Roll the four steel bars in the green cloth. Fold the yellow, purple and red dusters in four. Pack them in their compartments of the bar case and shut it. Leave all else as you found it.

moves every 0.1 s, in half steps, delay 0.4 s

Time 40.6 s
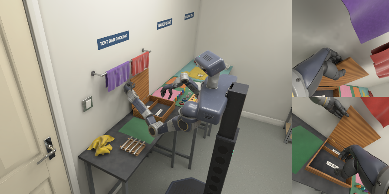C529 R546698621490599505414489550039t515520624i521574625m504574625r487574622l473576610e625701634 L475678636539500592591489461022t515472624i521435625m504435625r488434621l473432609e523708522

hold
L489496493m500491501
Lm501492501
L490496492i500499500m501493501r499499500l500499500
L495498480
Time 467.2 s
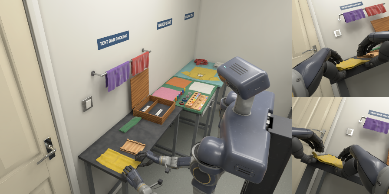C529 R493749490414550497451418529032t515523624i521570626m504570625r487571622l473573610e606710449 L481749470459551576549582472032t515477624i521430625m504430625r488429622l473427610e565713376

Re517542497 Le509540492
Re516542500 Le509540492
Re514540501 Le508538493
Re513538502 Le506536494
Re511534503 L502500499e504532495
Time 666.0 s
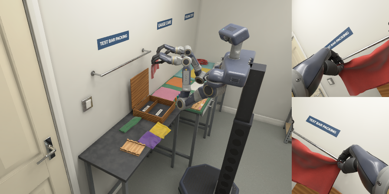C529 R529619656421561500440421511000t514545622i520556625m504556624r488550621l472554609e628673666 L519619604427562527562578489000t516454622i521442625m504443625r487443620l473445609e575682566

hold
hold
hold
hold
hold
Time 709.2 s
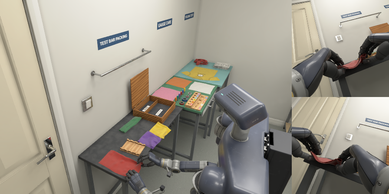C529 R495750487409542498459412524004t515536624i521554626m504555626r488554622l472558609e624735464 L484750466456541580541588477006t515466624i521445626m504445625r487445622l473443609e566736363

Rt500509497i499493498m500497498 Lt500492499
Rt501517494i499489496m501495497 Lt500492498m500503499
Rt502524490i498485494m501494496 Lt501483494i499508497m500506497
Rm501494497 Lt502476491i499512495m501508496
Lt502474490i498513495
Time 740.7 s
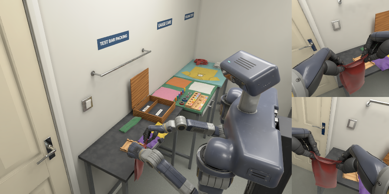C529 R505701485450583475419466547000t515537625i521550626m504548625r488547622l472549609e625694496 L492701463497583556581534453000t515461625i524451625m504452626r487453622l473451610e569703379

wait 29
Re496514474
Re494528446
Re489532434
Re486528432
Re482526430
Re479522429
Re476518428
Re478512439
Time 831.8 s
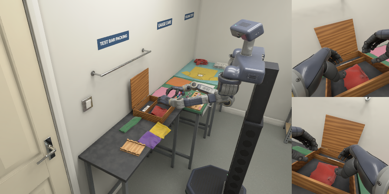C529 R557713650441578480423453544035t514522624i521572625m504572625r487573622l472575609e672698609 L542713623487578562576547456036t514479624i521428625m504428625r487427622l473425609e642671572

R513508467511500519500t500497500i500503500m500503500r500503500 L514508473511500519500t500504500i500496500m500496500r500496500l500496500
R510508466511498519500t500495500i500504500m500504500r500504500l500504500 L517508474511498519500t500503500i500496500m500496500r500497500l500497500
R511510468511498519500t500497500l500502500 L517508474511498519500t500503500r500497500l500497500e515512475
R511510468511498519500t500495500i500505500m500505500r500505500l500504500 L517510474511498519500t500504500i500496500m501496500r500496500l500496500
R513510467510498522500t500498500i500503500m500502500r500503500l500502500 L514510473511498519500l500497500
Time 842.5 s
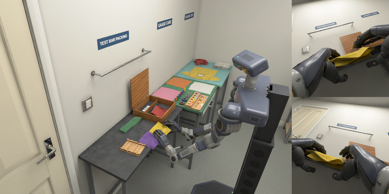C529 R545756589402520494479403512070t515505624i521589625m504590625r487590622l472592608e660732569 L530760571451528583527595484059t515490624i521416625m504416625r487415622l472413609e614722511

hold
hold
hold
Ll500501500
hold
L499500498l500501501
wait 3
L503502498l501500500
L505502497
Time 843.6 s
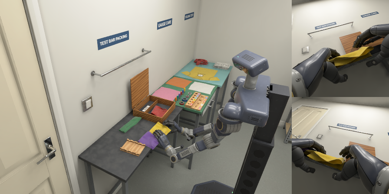C529 R545756589402520494479403512070t515505624i521589625m504590625r487590622l472592608e660732569 L530760571451528582527595484059t515490624i521416625m504416625r487415622l472413610e614722511

L507502496l500500499
L509500495
L510500494r501502500
L510500494
L508500493
L507500496m500502500
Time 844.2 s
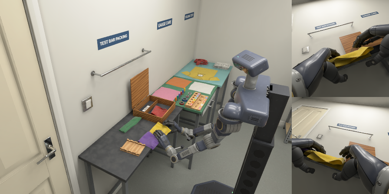C529 R545756589402520494479403512070t515505624i521589625m504590625r487590622l472592608e660732569 L531760571451528582527595484060t515490624i521416625m504415625r487414622l473414610e615722511

L505500497
L504500495m500503500r500503499
hold
hold
Lr499503500
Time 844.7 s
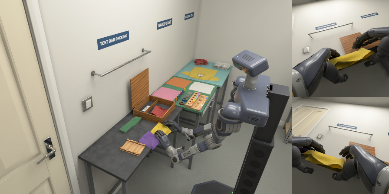C529 R545756589402520494479403512070t515504624i521589625m504590625r487590622l472592608e660732569 L533760570451527583527595485060t515490624i521416625m504414625r488414622l473414609e617722510

hold
L502500499m499503499
R499500498 L500496500
L500490500
L498488501m500503500
Re494500494 L497486502m501500500r501500500
R502496499 L497488502r500498500
Rt500501500i500499500r500496500l500497501 L497492502m500498500
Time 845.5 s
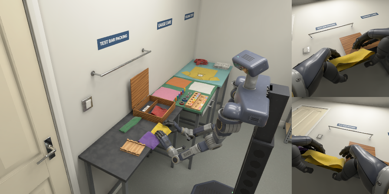C529 R545756589402520494479403512070t515504624i521589625m504590625r487590622l472592608e660732569 L533760570451527583527595485059t515490624i521416625m503416625r487415621l473414609e617722510

R502494499m500499500r500499500l500499500 L498492501
R503494498i500499500m499500500r500498500l500498501 L502488499t500499500i500501500r500501500
R509492495t500506500i500497500m500498500r500496500l500496500 L509488495
R516492491t500503500i500497500m500497500r500498500l500498500 L516490491r500502500l500502500
R517492490501500502500t500504500m500498500r500496500l500496500 L518492487t500499500i500501500m500501500
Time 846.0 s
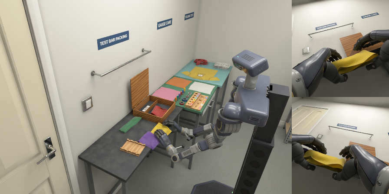C529 R545756589402520494479403512070t515505624i521589625m504590625r487589622l472591609e659732568 L532758570451527583527595484059t515490624i521416625m504417625r487416621l473414609e618722511

R517492490t501510500i500494500m500496500r500495500l500497500 L518492487t500498500i500502500m500503500r500502500l500502500e521506488
R516490491500502500500t500501500i500499500m500499500r500496500 L516492488t500494500i500503500m500501500r500505500l500505500
R515488489t500506500i500496500m500497500r500496500l500497500 L517492490t500497500i500503500m500502500r500503500l500502500
R511486491501504497500t500499500m500497500r500499500l500499500 L516488491t500496500r500505500l500505500
R508486493501504497500t500504500m500499500r500498500l500498500 L514486492t500491499i500505500m500503500r500504500
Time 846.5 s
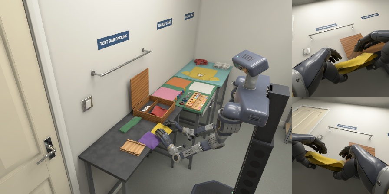C529 R547754587402520494479403512063t515509624i521586625m504587625r487585622l473586609e663732567 L534755569451528583527595484058t515490624i521417625m504416625r487417621l473415609e623722510

R506484494498504497500t500510499i500494500m500497500r500497500l500497500 L510486494t500499500i500501500m500500501r500503500
R504484495498504497500t500503500i500495500m500495500r500496500l500496500 L507484496t500495500i500504500m500502500r500503500l500503500
R502484496500506496500 L503482498t500501500i500502500m500503500r500500501l500501500
R502486499500506496500t499500500i500496500m500495500r500496500l500497500 L502482499t500498500i500501500m500501500r500502500l500502500
R502488499500504496500t500501500m500495500 L503484498t500491499i500504500m500502500r500502500l500502500
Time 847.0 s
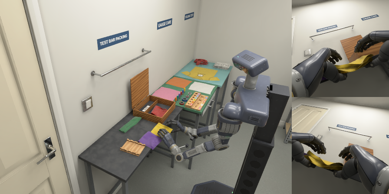C529 R550752585402522496478403512053t515514625i521581625m504583625r487580622l473582609e669732564 L538753567451527583527595485048t515483624i521421625m504419625r487423621l473421609e629722508

R502490499500504496500t500503500i500497500m500495500r500497500l500497500 L503486498t500498500i500503500m500505500
R501492497i500498500m500499500r500495500l500495500
R502496496t501509498i500495499m500498499r500495500l500494500 L501496497i500499500m500501500r500501500l500501500
Rt500503500i500498500m500499500l500496500 L501498497t500496500i500502500m500499500r500503500l500503500
R502500499t500499500i500501500m500498500r500503500l500503500 Lt500501500i500501500m500502500r501500500l500500501
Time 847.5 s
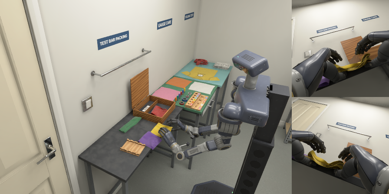C529 R551748585403526500474404515041t515519624i521574625m504576625r487575622l473577609e673732561 L539748566451528583527595484040t515478624i521425625m504422625r487426622l473424609e632721508

R502500499l500504500 Lt500496500i500503500r500504500l500504500
R502500499r500503500 Lt500503500i500499500r500498500l500499500
hold
hold
hold
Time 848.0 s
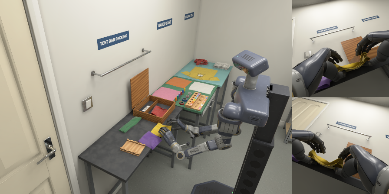C529 R551747585404527502473405515033t515524624i521571625m504573625r487570622l472572609e674732561 L539747566451527583527595484034t515476624i521428625m504425625r487429621l473427609e633721508

hold
R503498498t500502500i500498500m500498500r500497500l500498500 L503498498t500497500i500503500m500502500r500503500l500502500
R505498497498500501500t500504500m500499500r500494500l500494500 L505498497i500501500m500501500r500506500l500505500
R507500496t500503500i500497500m500497500r500497500l500497500 L505500497501502502500i500502500m500503500r500503500l500503500
R506502494t500503500m500499500r500496500l500495500 L505502497t500497500i500504500m500505500r500505500l500505500
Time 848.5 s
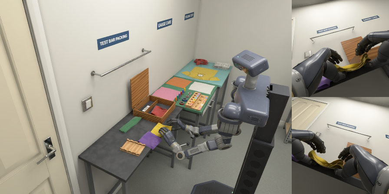C529 R551747585404527502473405515035t515522624i521572625m504572625r487573622l472575609e674732561 L539748566451527583527595485036t515479624i521427625m504428625r487427622l473426609e633721508

R504504495t500508498i500495499m500497499r500497500 L504504495500500500500t500497500
R504504495t500503500i500496500m500496500r500495500l500495500 L504504495i500504500m500505500r500505500l500505500
R505504497t500502500i500496500r500496500 L503504498t500497500i500504500m500504500
R503504498t500500501i500497501m500496501r500495500l500495500 L503504498t500497500i500504500m500505500r500505500l500505500
R502504499t500502500i500496500m500496500 L503504498t500497500i500504500m500504500
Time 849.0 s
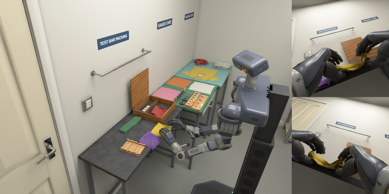C529 R552748584404527501474405516029t515526624i521569625m504570625r487567622l472569609e675732561 L540748566451527583526595485028t515475624i521431625m504432625r487433622l473431609e633721508

R502504499t500503500i500495500m500495500r500495500l500495500 L503504498t500493500i500504500m500505500r500505500l500505500
R502504496t500503500i500495500m500495500 L502504499t500496500i500504500m500504500
R502504496t500503500i500495500m500495500r500494500l500494500 L501504497t500496500i500504500m500505500r500505500l500505500
R503504498t500503501i500495500m500495500r500494500l501494500 L503504498t500496500i500505500m500505500r500505500l500505500
R503504498t500503501i500494500m500495500r500494500l501494500 L503504498i500505500m500505500r500505500l500505500
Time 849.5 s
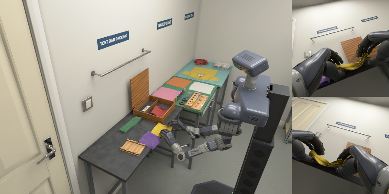C529 R553749584404527501474405516018t515530624i521562625m504563625r487561622l472563609e675732561 L541749565451527583526595485018t515471624i521437625m504439625r487439622l473438609e633721508

Rt500504500i500495500m500495500r500494500l500494500 L503504498t500496500i500505500m500505500r500505500l500505500
R502502499t500506500i500494500m500495500r500494500l500494500 Lt500496500i500505500m500505500r500505500l500505500
Rt500506500i500494499m500495500 L501502497t499496500i500505500m500505500r500505500l500505500
Rt500506500i500494499m500495500 Lt499495500i500506499m500505499r500504500
Rt500509499m500494499 Lt500493499i500507498l500502500
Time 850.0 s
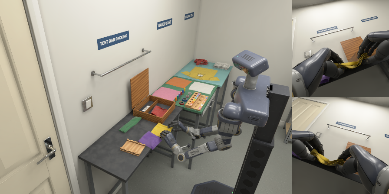C529 R553751584404527501474405516006t515534625i521554626m504556625r487552622l473554609e675732560 L541751565451527583527595485004t516464624i521444625m504447625r487447622l473445609e632721508

Rt500512496i499493497m500496498 Lt500490497
Rt501521493i499489496m500494497 Lt501482494i499510496m501507497
Rt502528489i498486494m501492495 Lt502475491i499514495m501509496
Rm501492496
Lt502475490
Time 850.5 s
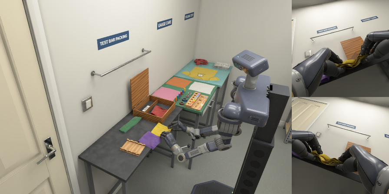C529 R553751584404527501474405516000t515536626i521551626m504551627r487547622l472549609e675732560 L541751565451527583526595485001t515465626i521448626m503450626r487452622l472451609e632722507

Rt503526490i501484494 Lt502474490i497514494
hold
Li496513495
hold
hold
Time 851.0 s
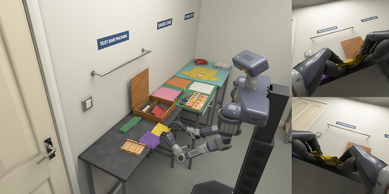C529 R553751584404527501474405516000t514538626i518553626m504551626r487547622l472549609e675732560 L541751565451527583526595485000t516464626i523450626m502450627r487452622l472451609e632722507

hold
hold
hold
hold
hold
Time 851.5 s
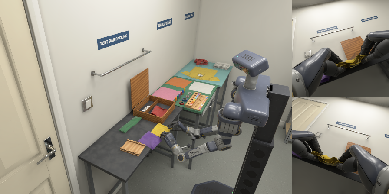C529 R553751584404527501474405516000t515537626i519551626m504551626r487547622l472549609e675732560 L541751565451527583526595485000t515464626i522449626m502450627r487452622l472451609e632722507

hold
hold
hold
hold
hold
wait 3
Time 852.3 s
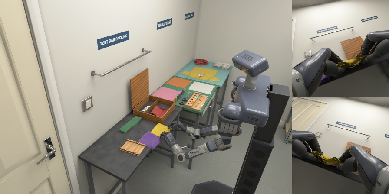C529 R553751584404527501474405516000t515537626i519551626m504550626r487547622l472549609e675732560 L541751565451527583526595485000t515464626i522449626m502450627r487452622l472451609e632722507

hold
hold
hold
hold
hold
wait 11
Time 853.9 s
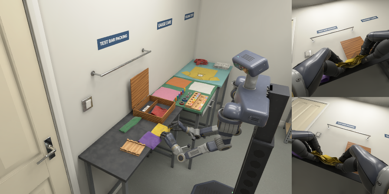C529 R553751584404527501474405516000t517536626i519551626m504549626r487547622l472549609e675732560 L541751565451527583526595485000t515464626i522449626m502450627r487452622l472451609e632722507

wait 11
Re497500490
hold
L502498499
hold
Re496500489
hold
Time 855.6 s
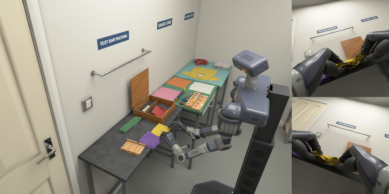C529 R553751583404527501474405516000t517536626i519551626m504549625r487547622l472549609e675732560 L541751565451527583526595485000t515464626i522449626m502450627r487452622l472451609e632722507

hold
Re496498489
hold
Re494498485
R501496497499498498500 L502496499499500498500
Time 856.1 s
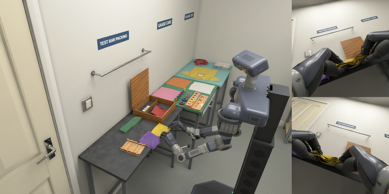C529 R553751584404527502474405516000t517536626i519551626m504548625r487547622l472549609e674732558 L541751565451527583526595485000t515464626i522449626m502450627r487452622l472451609e632722507

R501490502497500495500 L502490499497500495500
R502482499494500490500e501494462 L500482500495500491500
R502476499494500485500 L500474500492500486500
R500470500493500483500 L501470497490500483500
R500468500489500481500 L501466497489500481500e535490493
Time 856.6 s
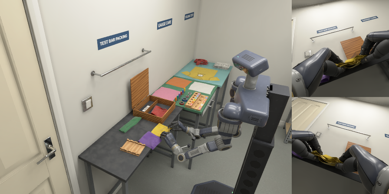C529 R553751584404527501473405516000t517536626i519551626m504548625r487547622l472549609e673731554 L541751565451528583527595484000t515464626i522449626m502450627r487452622l472451609e633721507

R501466502488500479500 L500464500489498481500e532492491
R501466502488500479500 L498464501489498481500e527490498
R498466501488500479500 L498466501488500479500e519484512
R497468502488500479500 L497466502488500479500e511484519
R495468503489500481500 L494468501489500481500e505490513
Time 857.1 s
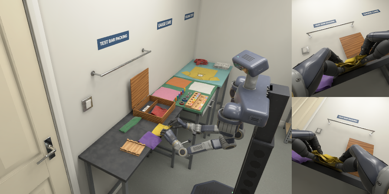C529 R553745584409540498460411523000t518536626i519551626m504548625r487547622l472549609e675730546 L541745565456541580540589477000t515464626i522449626m502450627r487452622l472451609e640719507

R495470503491502484500 L494472501491500484500e501494506
R494474501492500486500 L496476500492500486500e500494507
R494474501492500486500 L496476500494500485500e497492515
R492474502490500483500 L495474503493500483500e494488525
R494474506489500481500 L493472504490500483500e490482534
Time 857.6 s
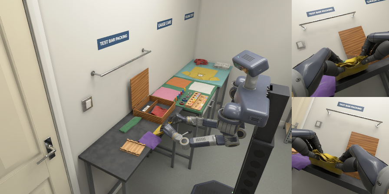C529 R553737584418557493444424532000t518536626i519551626m504548625r487547622l472549609e679730550 L540737565465557574555577467000t515464626i522449626m502450627r487453622l472451609e645716509

R493474509488502479500 L491470505489500481500e485480537
R491474508488502479500 L491472505488500479500e479482535
R491474508489502481500 L490474503489500481500e477478536
R491478505490500483500 L492478502491500484500e478476538
R492482502492500486500 L494482501493500488500e480478533
